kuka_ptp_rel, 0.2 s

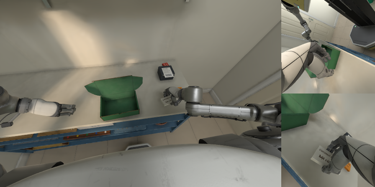R joints 17 69 -61 136 10 -60 68, 447 -257 870, -1 0 -100, 97 26 -1, 53, tips 13 15 134, 25 84 135, 7 85 135, -11 84 131. L joints 61 105 -88 132 140 -31 -122, 405 356 977, 46 -18 -87, 36 93 0, 35, tips 14 -25 134, 25 -76 135, 6 -77 135, -11 -77 132. Torso joints 792. Base. Head -8 56. Camera 124 -9 1478, 55 -8 -83, -14 -99 0

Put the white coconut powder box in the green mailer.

R: PTP_REL {A1 4.39, A2 -6.84, A3 -1.10, A4 1.48, A5 1.27, A6 -9.92, A7 1.41}
R: GRIP(38.5)
L: PTP_REL {A1 -0.02, A2 0.04, A3 -0.01, A4 0.03, A5 0.03, A6 0.02, A7 -0.07}
L: GRIP(34.7)
